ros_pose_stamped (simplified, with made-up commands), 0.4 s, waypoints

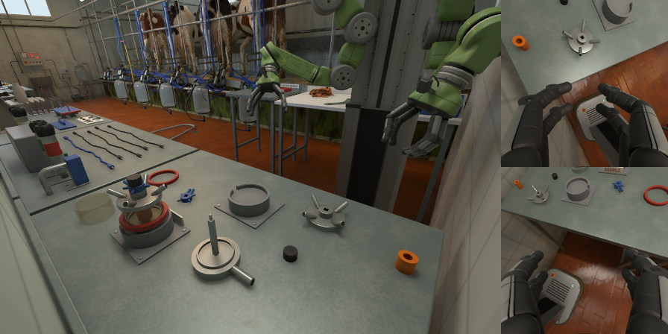R 325 -286 182, 52 35 -78, 43 -89 -11, 122, tips 18 -69 147, 18 69 147, -18 69 147, -18 -69 147. L 407 199 171, 30 -33 -89, -38 -90 21, 38, tips 18 27 147, 18 -27 147, -18 -27 147, -18 27 147. Base. Camera 1031 308 383, -64 -63 -44, -69 72 -4
right_pose: {position: {x: 0.3250, y: -0.2860, z: 0.1816}, orientation: {x: -0.922, y: -0.193, z: -0.311, w: 0.125}}
right_gripper: {position: 0.1224}
right_thumb: {thumb_x: 0.0184, thumb_y: -0.0694, thumb_z: 0.1465}
right_index: {index_x: 0.0184, index_y: 0.0690, index_z: 0.1465}
right_middle: {middle_x: -0.0184, middle_y: 0.0690, middle_z: 0.1465}
right_ring: {ring_x: -0.0184, ring_y: -0.0690, ring_z: 0.1465}
left_pose: {position: {x: 0.4071, y: 0.1989, z: 0.1709}, orientation: {x: 0.957, y: -0.173, z: 0.183, w: 0.141}}
left_gripper: {position: 0.0380}
left_thumb: {thumb_x: 0.0184, thumb_y: 0.0273, thumb_z: 0.1467}
left_index: {index_x: 0.0184, index_y: -0.0267, index_z: 0.1466}
left_middle: {middle_x: -0.0184, middle_y: -0.0267, middle_z: 0.1466}
left_ring: {ring_x: -0.0184, ring_y: 0.0267, ring_z: 0.1466}
base: {forward: 0.0000, left: 0.0000, turn_left: 0.000}

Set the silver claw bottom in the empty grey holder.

right_pose: {position: {x: 0.3256, y: -0.2861, z: 0.1811}, orientation: {x: -0.922, y: -0.193, z: -0.310, w: 0.126}}
right_gripper: {position: 0.1223}
right_thumb: {thumb_x: 0.0184, thumb_y: -0.0696, thumb_z: 0.1465}
right_index: {index_x: 0.0184, index_y: 0.0687, index_z: 0.1464}
right_middle: {middle_x: -0.0184, middle_y: 0.0687, middle_z: 0.1464}
right_ring: {ring_x: -0.0184, ring_y: -0.0687, ring_z: 0.1464}
left_pose: {position: {x: 0.5614, y: 0.2334, z: 0.2278}, orientation: {x: 0.979, y: -0.001, z: 0.203, w: -0.008}}
left_gripper: {position: 0.0386}
left_thumb: {thumb_x: 0.0184, thumb_y: 0.0274, thumb_z: 0.1468}
left_index: {index_x: 0.0184, index_y: -0.0272, index_z: 0.1468}
left_middle: {middle_x: -0.0184, middle_y: -0.0272, middle_z: 0.1468}
left_ring: {ring_x: -0.0184, ring_y: 0.0272, ring_z: 0.1468}
